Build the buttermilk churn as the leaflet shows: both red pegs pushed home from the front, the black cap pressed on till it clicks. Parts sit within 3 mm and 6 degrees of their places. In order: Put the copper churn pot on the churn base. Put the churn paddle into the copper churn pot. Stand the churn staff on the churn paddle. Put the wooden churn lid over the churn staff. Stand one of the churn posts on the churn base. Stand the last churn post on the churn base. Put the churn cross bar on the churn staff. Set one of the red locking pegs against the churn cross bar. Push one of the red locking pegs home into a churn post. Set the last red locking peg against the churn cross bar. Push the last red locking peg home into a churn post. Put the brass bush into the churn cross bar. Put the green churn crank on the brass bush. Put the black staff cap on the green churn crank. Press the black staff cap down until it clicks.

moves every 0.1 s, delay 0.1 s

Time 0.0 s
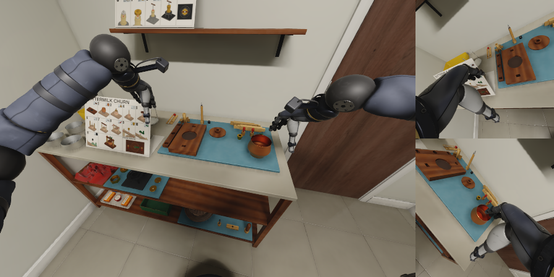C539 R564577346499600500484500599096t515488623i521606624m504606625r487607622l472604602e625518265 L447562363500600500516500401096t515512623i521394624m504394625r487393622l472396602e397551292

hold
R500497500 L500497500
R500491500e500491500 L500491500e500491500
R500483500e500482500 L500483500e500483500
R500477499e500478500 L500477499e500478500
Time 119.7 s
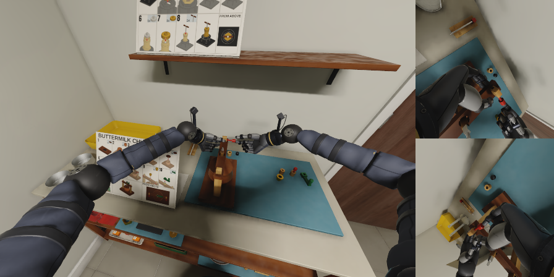C539 R536607379403506522514594532014t515526624i515568626m506543573r490541565l478540558e622570292 L515611380592535519539424448030t515476624i523431625m506430625r490460566l479461559e424580301

R486498502m500500501 L506499498
R485498502i500499500e495497507 L510500498i500501500m500501501
R486498502i500498500l501499501 L512500497
R489498501 Lm500502501
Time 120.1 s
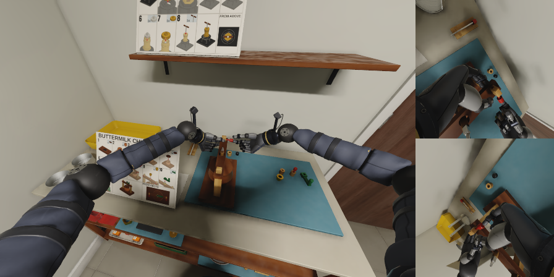C539 R533607380403507523514594532014t515526624i515569625m506543574r490540566l478540559e620569294 L515611380592535519540425448031t515476624i524430625m506430625r490460566l479461559e424580302

Li500502500
R495498499i500497500 L506500498
R498498499 L502500498
R501498498i500496499 L497500500
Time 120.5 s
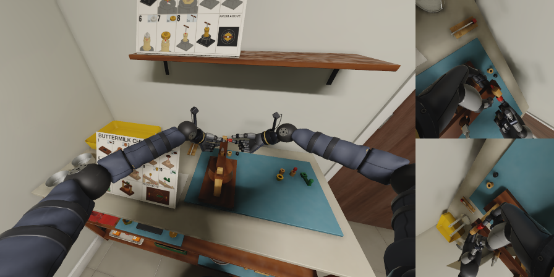C539 R532607380403507523514594532015t515526624i515569626m506543574r490540566l479539560e620569295 L515611380592535519540425448030t515476624i524431625m507430625r490460566l479461559e424580302

R504499498 L493499501m499502501
R504499499i500496499 L493499501
Ri500499500 Li500499500m500500499
Ri500501500
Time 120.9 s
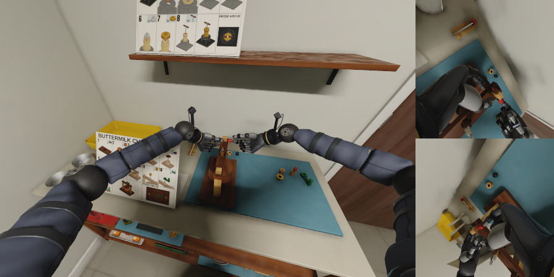C539 R533606380403506522513594532013t515526624i515566625m506543574r490540566l479539560e621569294 L513611380592534518539424448029t515476624i524432625m506432626r490460566l479461559e422580301

Lm500499499
L501500500m500499500
R496500500 L506500499
R493500501 L511500497
R491500502 L513500497
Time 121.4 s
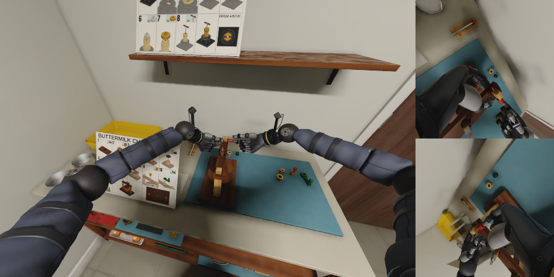C539 R533606380403506522513594532014t515526624i515567625m506543574r490540566l479539560e620569294 L514611380592534518539424447030t515476624i524431625m506431625r490460566l479461559e423580301

R490500502i500501501 L514500496
R489499500 L514500496
R491498499i499502501 L512500496i500501500m500501501
R493499499i499503501 L508500497i500502500
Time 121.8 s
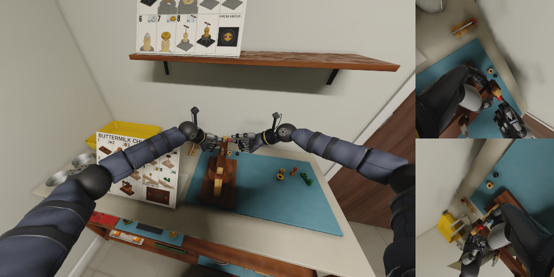C539 R532607381403507523514594532013t515526624i516565625m506543574r490540566l479539560e620569295 L516611380591536520541425448031t515476624i524429625m506430624r490460566l479461559e425580302

R496499499 L503501499m500502502
R501499498i499503501 L497501500
R504500497i499503501 L492500501i500502500
R504500498 L492499502i500501500
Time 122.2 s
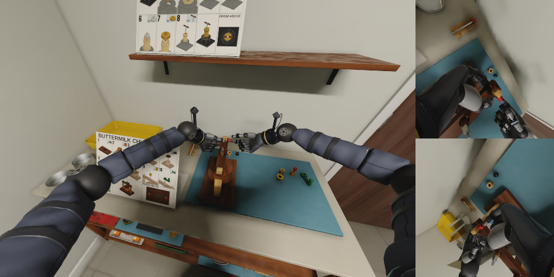C539 R532606380403506523514594532014t515526624i515567625m506543574r490540566l479539560e620569295 L515611380592535519540425448030t515476624i524431625m506430625r490460566l479461559e424581301

Ri500499500 Li500499500m500500499
Li500499500
hold
R502500500t500499500i500500499 L499499500
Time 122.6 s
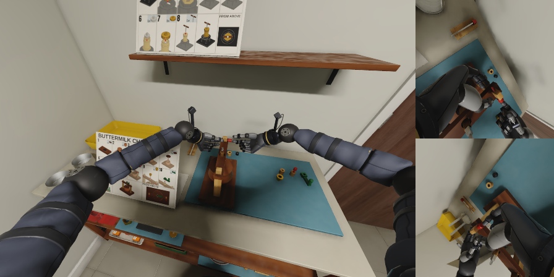C539 R533606380403506522513594532014t515526624i515568626m506543574r490540566l479539560e621569294 L513611381592534518539424448030t515476624i524431625m506431625r490460566l479461559e423581301

R510502498499500497500 L495491499
R519504496498501494500 L491482497499501500500e489490499
R527506495496502490500 L491476489498502500500e486485500
R531508495494502485500 L492476480496503500500
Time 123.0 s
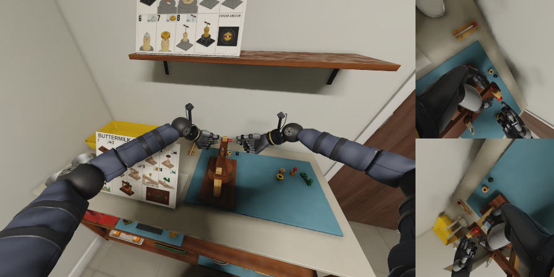C539 R539608379403513523519593530015t515525624i515568625m506543574r490540566l479539560e622568292 L511606379592534517538424448030t515476624i524431625m506431625r490460566l479461559e421579301

R533510495494502483500 L488487468492505500500
R533511495494502482500 L484499457488507500500
R532511495493502482500 L482504452487508500500
R531511496493502482500 L482505451487509500500
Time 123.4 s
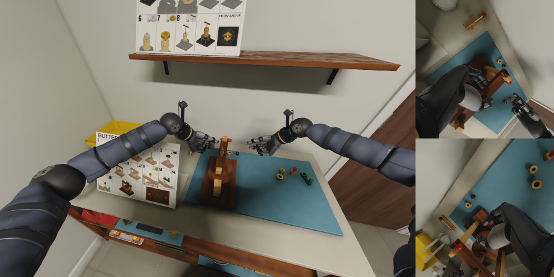C539 R554613377411539523544588521015t515525624i515568625m506543574r490540566l479539560e624564290 L505601363593536505534417456030t515476624i524431625m506431625r490460566l479461559e411576298

R532511496494503483500e500492501 L482505451487509500500e474501485
R532511495494503483500 L483505453487508500500
R532511495494502482500 L486507459489507500500
R531512496493502482500 L489510468492506500500
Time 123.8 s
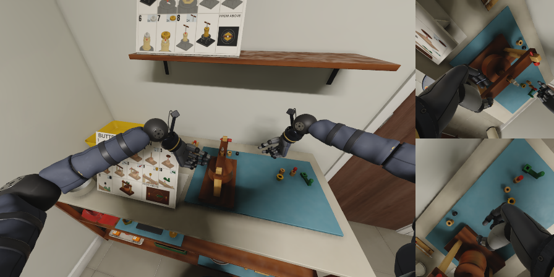C539 R567618375423560522563577512015t515525624i515568625m506543574r490540566l479539560e625561290 L499603344593536490531411467030t515476624i524431625m506431625r490460566l479461559e400577291

R531512497493502482500 L493513481495504500500
R531512496494502482500 L497515492497502500500
R532512496494502483500 L500510498
R531512496494503483500
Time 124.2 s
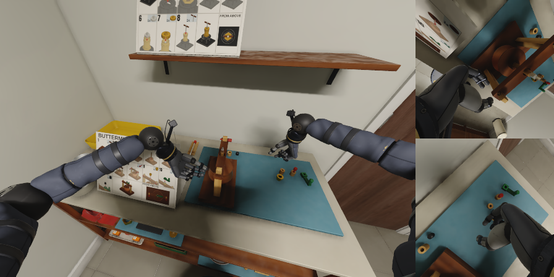C539 R584625373446582517584555503015t515525624i515568625m506543574r490540566l479539560e623560292 L496609334592534481529408473030t515476624i524431625m506431625r490460566l479461559e396580287

R531513496494503482500e494499508
R530512496494502482500e493497510
R531512496493502483500
R530513496493502483500
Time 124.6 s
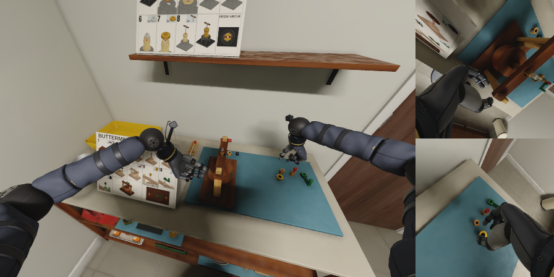C539 R599631371470595510595531496015t515525624i515568625m506543574r490540566l479539560e621560295 L496610335592534481529408473030t515476624i524431625m506431625r490460566l479461559e396580287

R530513496494502483500
R528512496495502484500
R522510497496502487500
R514507498497501491500
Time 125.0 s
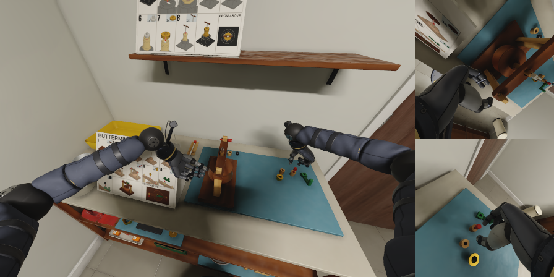C539 R612637369494600502599506491015t515525624i515568625m506543574r490540566l479539560e618562298 L496609335592534481529408473030t515476624i524431625m506431625r490460566l479461559e396580287

R507503499498501495500
R502501499
hold
hold
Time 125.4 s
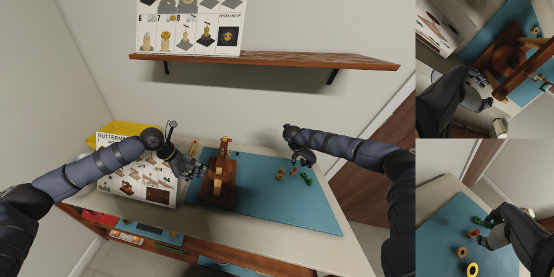C539 R615638369500600500599500490015t515525624i515568625m506543574r490540566l479539560e616563300 L496609335592534481529408473030t515476624i524431625m506431625r490460566l479461559e396580287

R500507500
R500515501
R500517501
R500515500
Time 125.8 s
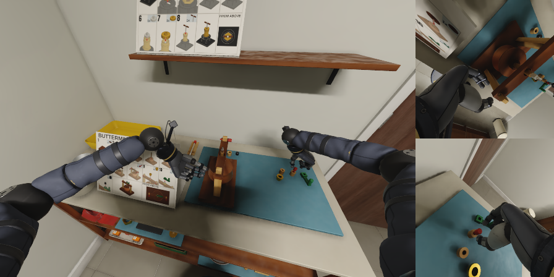C539 R615643369500600500599500490015t515525624i515568625m506543574r490540566l479539560e615564301 L496609335592534481529408473030t515476624i524431625m506431625r490460566l479461559e396580287

R500509500
hold
hold
R499500499
Rt500504500i500497500
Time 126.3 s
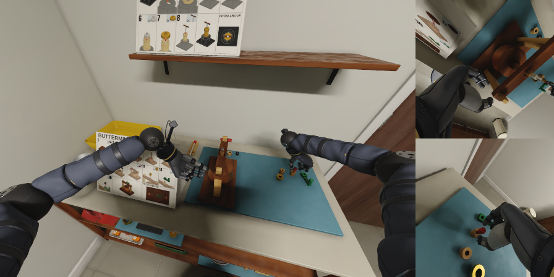C539 R615646369500600500599500490015t515525624i515568625m506543574r490540566l479539560e614566302 L496609335592534481529408473030t515476624i524431625m506431625r490460566l479461559e396580287

Rt500505500
Rt500505500i500496500
Rt500504500i500496500
Rt500504500i500496500
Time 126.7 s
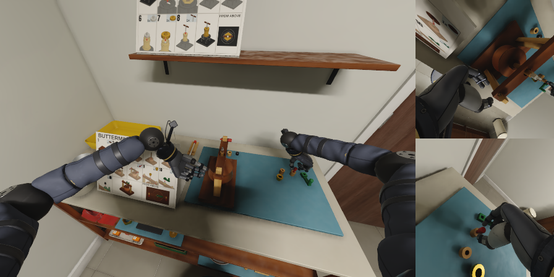C539 R615646369500600500599500490009t515530624i515565625m506543574r490540566l479539560e614566302 L496609335592534481529408473030t515476624i524431625m506431625r490460566l479461559e396580287

Rt500504500i500496500
Rt500504500i501496500
Rt500501500i500499500
Rt500505498i501495498m500500499l500500499
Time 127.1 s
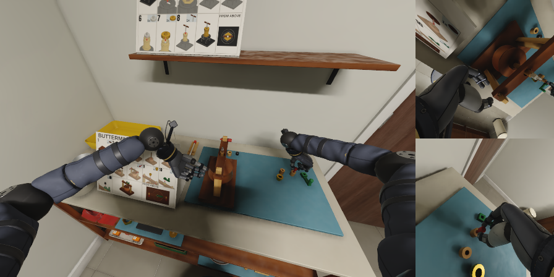C539 R615646369500600500599500490004t515533625i515562626m506543574r490540566l479539560e614566301 L496609335592534481529408473030t515476624i524431625m506431625r490460566l479461559e396580287

Rt501511496i502490496m500500497r500500497l500500497
Rt501514495i502487495l501500497
Rm500500497r500500497
R500497500i501488496m500500497r500500497l501501497
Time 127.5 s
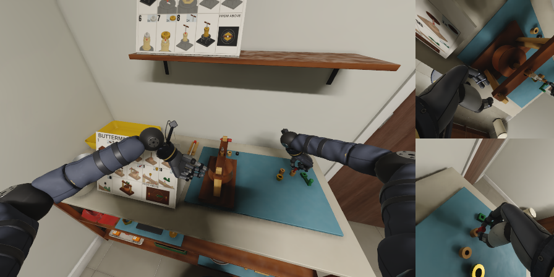C539 R615646369500600500599500490002t515535624i516560625m506544572r490540564l479539557e614566301 L496609335592534481529408473030t515476624i524431625m506431625r490460566l479461559e396580287

R500487500m500500497
R499476500m500500497r500500497l500500498e505488496
R494470497501500503500t501512496m500500497r500500497l500500498e508485493
R488471493500501507500
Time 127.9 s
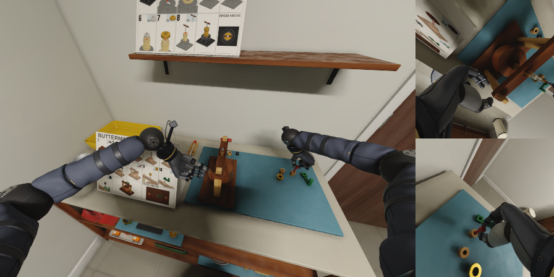C539 R615640369500600500599500490002t515535624i516560625m506544568r490540561l479540554e615563301 L496609335592534481529408473030t515476624i524431625m506431625r490460566l479461559e396580287

R481478489500502512500m500500497r500501498l500501498 L500500499
R474487487500503516500
R471491486500503518500m500500497r500501499
R470491485501503518500
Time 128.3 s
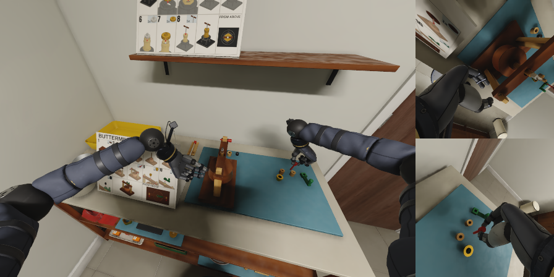C539 R606631365483599501598516487002t515535624i516560625m506544565r491540558l479540552e620560296 L496610335592534481529408473030t515476624i524431625m506431625r490460566l479461559e396581287

R470491484501504518500m500501498r499501499l500501499
R470492484500504519500
R470493485500503519500
R470493485500503518500r500502499
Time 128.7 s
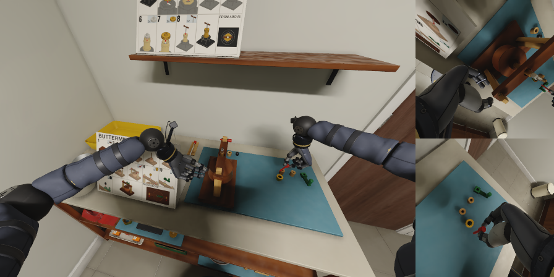C539 R594628359461592503590539483002t515535624i516560625m506545563r490541557l478541551e625560289 L496610335592534481529408473030t515476624i524431625m506431625r490460566l479461559e396581287

R470492485500503518500
R469492484501503519500
R469493484501503519500
R470493485500503518500
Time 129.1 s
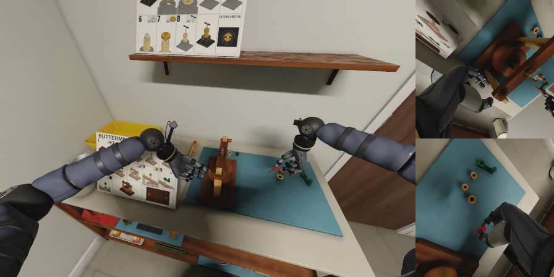C539 R578623351434575506573565479003t515535624i516560625m506545562r490543556l478541551e629560283 L496610335592534481529408473030t515476624i524431625m506431625r490460566l479461559e396581287

R470493485500503518500
R469493484501503519500
R468493484501503519500
R469493484501503518500
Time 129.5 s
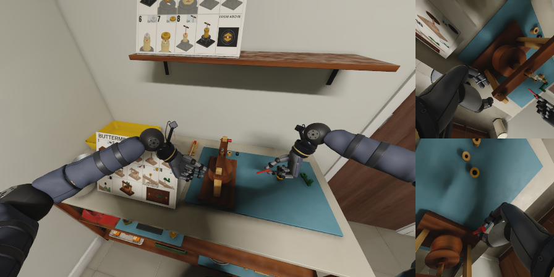C539 R564619344417554510551583476002t515535624i516560625m506545562r490543556l478541551e632561277 L496610335592534481529408473030t515476624i524431625m506431625r490460566l479461559e396581287

R469493484500503518500 L504500499
R468494485500503518500 L509500498
R468494485501503518500 L511500497
R469494484501503518500 L511500497
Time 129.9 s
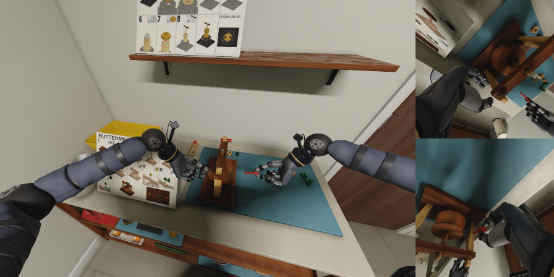C539 R549615338406530515526593474002t515535624i516560625m506545562r490543556l478541551e634561273 L498610334592534481529408473030t515476624i524431625m506431625r490460566l479461559e397581288

R470494485501502518500 L511500497
R472495487501502516500 L510500497
R476497492500502510500 L506500498
R481499497500501505500e497501510
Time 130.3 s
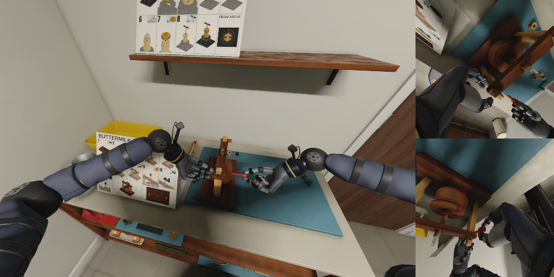C539 R537612332402507519502597475002t515535624i516560625m506545562r490543556l478541551e634563271 L502610333592534481529408473030t515476624i524431625m506431625r490460566l479461559e400581290

R489499500
hold
hold
hold
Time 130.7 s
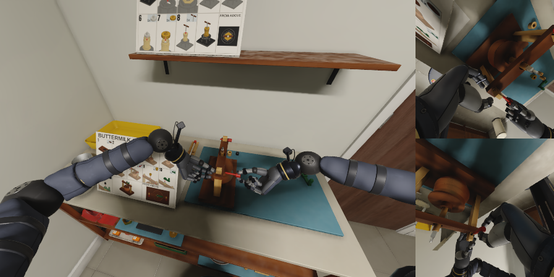C539 R531610331402500521495597475002t515535624i516560625m506545562r490543556l478541551e633562273 L503609333592534481529408473030t515476624i524431625m506431625r490460566l479461559e400581290

hold
hold
R499499501500499499500 L500500501
R498499501499499497500
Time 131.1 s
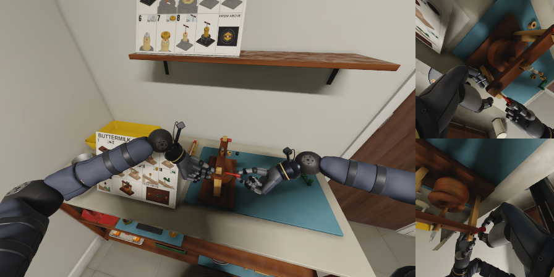C539 R531611331402500520495597475002t515535624i516560625m506545562r490543556l478541551e633562273 L503609333592534481529408473030t515476624i524431625m506431625r490460566l479461559e400581290

R494499502 L501500500
R491499502 L502500500
R490500502 L502500500
R491500501
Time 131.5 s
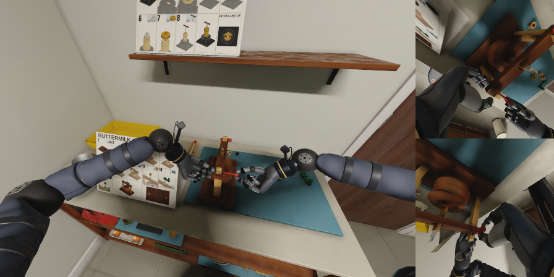C539 R528610332402503519498597474002t515535624i516560625m506545562r490543556l478541551e632563276 L503609333592534481529408473030t515476624i524431625m506431625r490460566l479461559e400581290

R493500501 L503500499
R494500501 L504500499
R494500501 L504500499
R493500501 L505500498
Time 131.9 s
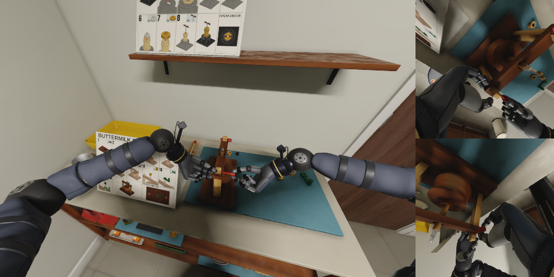C539 R525610332402503520498597474002t515535624i516560625m506545562r490543556l478541551e631563278 L504609333592534481529408473030t515476624i524431625m506431625r490460566l479461559e401581290

R494499501
hold
R500500500
hold
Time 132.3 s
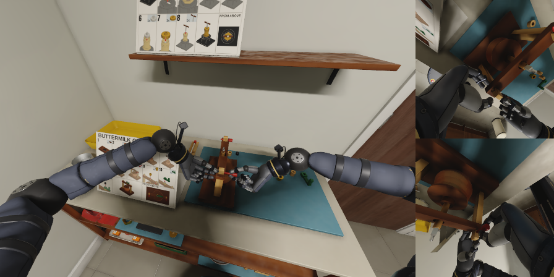C539 R523610332402503519498597474000t516539623i516557624m506545562r490543556l478541551e630563280 L505609333592534481529408473030t515476624i524431625m506431625r490460566l479461559e402581291

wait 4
R501500499
hold
R501500500
hold
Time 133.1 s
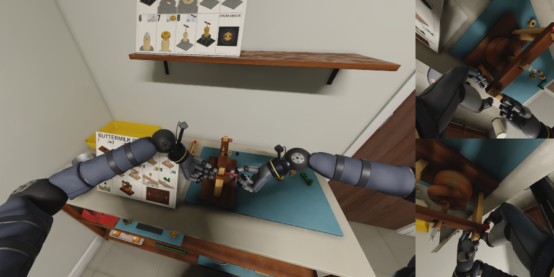C539 R523610332402503519498597474000t515539623i516557624m506545562r490543556l478541551e630563280 L505609333592534481529408473030t515476624i524431625m506431625r490460566l479461559e402581291

R500500500t501504499i501495499 L499500500
R497500500t501500500i500499500 L497500501
R495500501t500498500i500501500 L496500501
R495500501t500497500i500503500 L495500501
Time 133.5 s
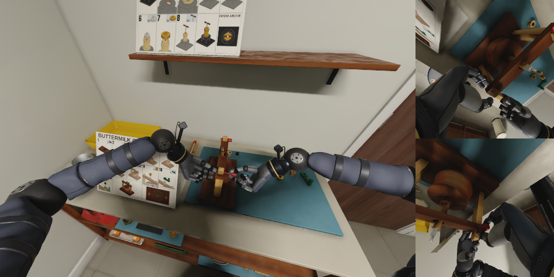C539 R523610332402503519498597474000t516538623i516558624m506545562r490543556l478541551e630564280 L504609333592534481529408473030t515476624i524431625m506431625r490460566l479461559e401581291

R496500501t500497500i500504500
Rt500497500
R504500499t500495500i500503500m500499503r500499502l500499501
R511500497t500495500m500499504l500500502
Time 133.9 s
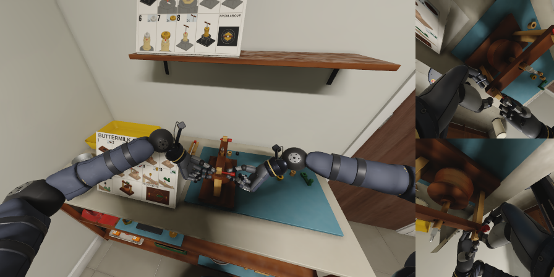C539 R521610333402503519498597474004t515534623i516562624m506545562r490543556l478541551e629564281 L503609333592534481529408473030t515476624i524431625m506431625r490460566l479461559e401581290

R516499496t500496501i499503501m500499506l500500503
R518500496t500497501r500500502l500500503
R515497497t500497501i499502501m500500505l500500503
R510492500i500502500m500500505r500497504l501498504
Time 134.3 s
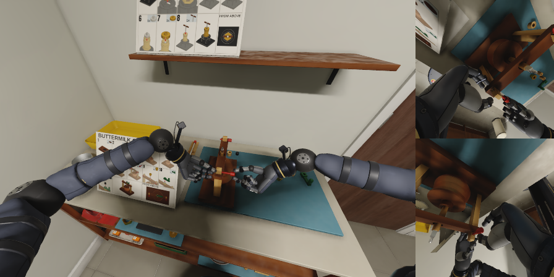C539 R528610331402503520498597474010t515529624i515565625m506543568r490542559l478541554e632563276 L503609333592534481529408473030t515476624i524431625m506431625r490460566l479461559e401581290

R505490502r500497504 L499500500
R500490503t500499500i500501500l501499503
R496493503m500500502r500500502 L502499499
R492497502r500500502 L506499498
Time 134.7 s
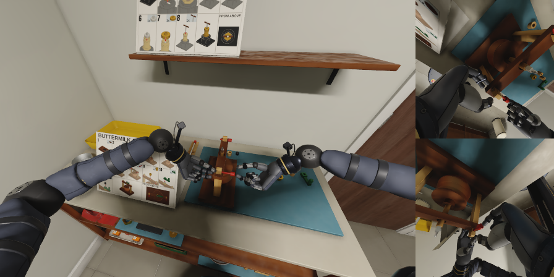C539 R530606332402503520498597474013t515527624i515567625m507543573r490539563l479539558e633562274 L503609333592534481529408473030t515476624i524431625m506431625r490460566l479461559e400581290

R491499502l500500501 L506500499
R489499502r500501501 L505500499
R487499502r500501501
R487499502i499500500 Lm500499500
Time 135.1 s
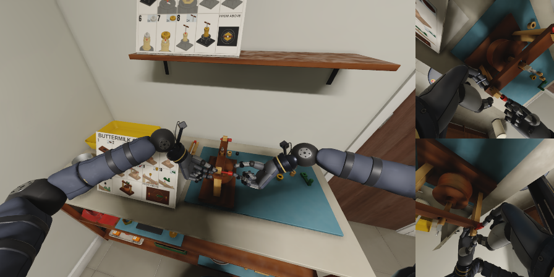C539 R527606333402504520498596474013t515527624i515567625m507543574r490539565l479539559e632562276 L504609333592535482529408473030t515476624i524431625m506431625r490460566l479461559e401581291

R488500502
R489500502
R489499502 L507500497
R489499502 L512500496
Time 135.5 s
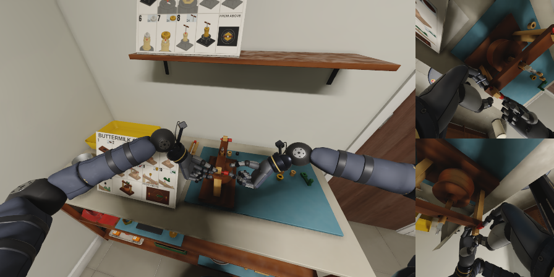C539 R523606334402504519498596474013t515527624i515567625m507543574r490540565l479539560e630563280 L504609333592535482530408473030t515476624i524431625m506430625r490460566l479461559e401581291

R490499501i500501501 L513500496
Li500501501m500501500
R493498501 L510501496
R495498500i499505502 L506501497
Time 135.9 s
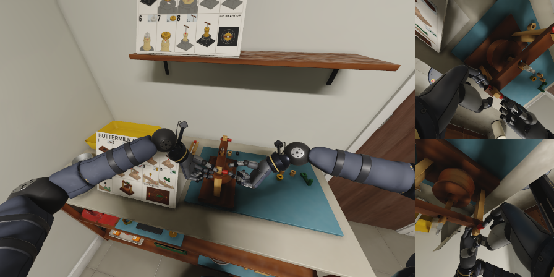C539 R523607334402505520499596473011t515527624i515564624m507543574r490540565l479539560e630563281 L505609333592536483531409473031t515476624i524430625m506430625r490460566l479461559e402581291

R498499500i499506502 L500501498
R503499499 L494501500
R505500498i500505501 L492501501i500501500
Ri500500499 L494500501
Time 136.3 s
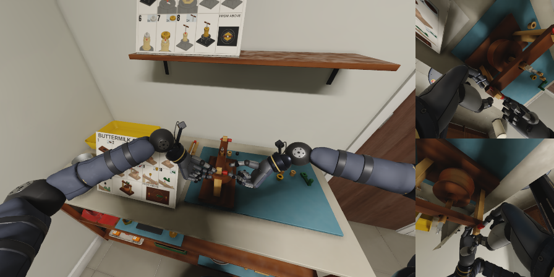C539 R523606334402503519498596474014t515527624i515569626m507543574r490540565l479539560e630563280 L504609333592535482529408473030t515476624i524431626m506431625r490460566l479461559e401581290

Ri500498499
hold
hold
R509502501500499497500t500491500i500508500 L490498502502501502500t500508500i500491500m500492500
R518504502501498494500 L480495503503503505500t500516500i500483500m500483500e490488497
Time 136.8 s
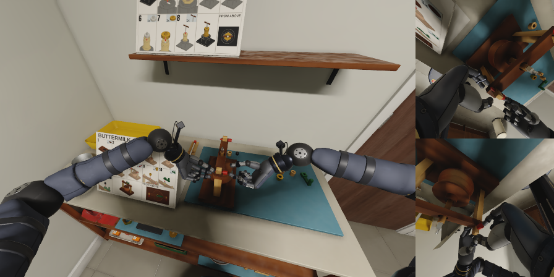C539 R524606333402503519498597474014t515527624i515568625m507543574r490540565l479539560e631563279 L502609333592534481529408473030t515476624i524431626m506431625r490460566l479461559e400581290

R523507506502497489500 L474491503506506509500t500523500i500476499m500476500e489481498
R525511510502495485500t500497500 L472488502508508512500t500523500i500475499m500474500
R526513511501495483500 L470487502509508514500t500520499i500480498m500479500
R526513512501495482500 L470487503509508514500t500514498
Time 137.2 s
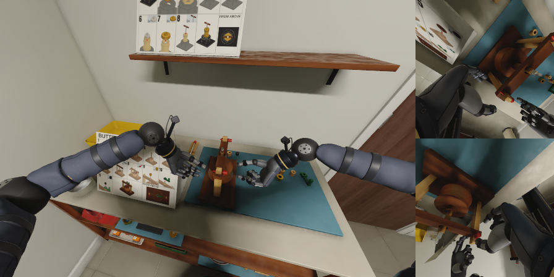C539 R532609335402515516511597476026t515518624i515576626m507543574r490540566l479539560e631562278 L493607334587545478536413465069t515495625i524410626m506410625r490460566l479461559e395575289

R525513512502495482500 L471486502509509514500
R525513512502494483500 L471486502509509514500
R525513511502495483500e495495511 L470486502509509514500i500499500
R525513511502495482500 L471487501509509514500
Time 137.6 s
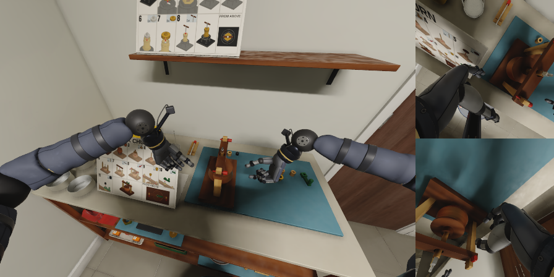C539 R545617341410542508540590481027t515518624i515576626m507543574r490540566l479539560e630561281 L478601335570567475548430447096t515512623i524395624m506394625r490460566l479461559e391566287

R525512511502495482500 L471487501509508514500
R524513511501495482500 L471487501509508514500e490481492
R524514511502495482500 L471487501509509514500
R524514511502494483500 L471488501509509514500
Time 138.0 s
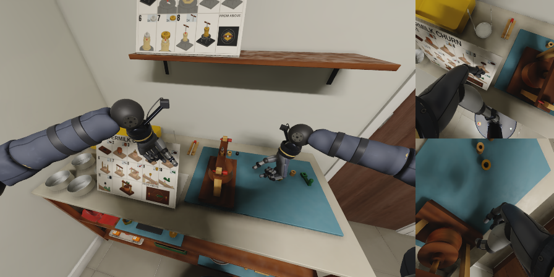C539 R557623346424565502564576488027t515518624i515576626m507543574r490540566l479539560e627559286 L464596336550583478553450432096t515513623i524394624m506394625r490460566l479461559e387558284

R524513511502494483500 L471488501509508514500
R524513511502495482500 L471488501509508514500
R524514511502495482500 L471488501509509514500
R524514510502495482500 L471488501509509514500
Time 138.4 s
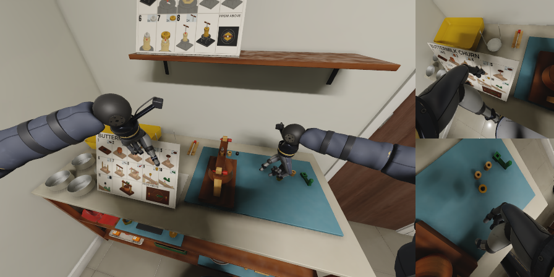C539 R568630351443582499582557497027t515518624i515576626m507543574r490540566l479539560e624560290 L450591336529595485552472419096t515513623i524394624m506394625r490460566l479461559e383553279

R524514510502495483500 L472488500509508514500
R523515510502495483500 L474489500509507513500
R524515511502495482500 L480492500507506510500
R524515510502495482500e490501512 L486495500504505507500e494494490
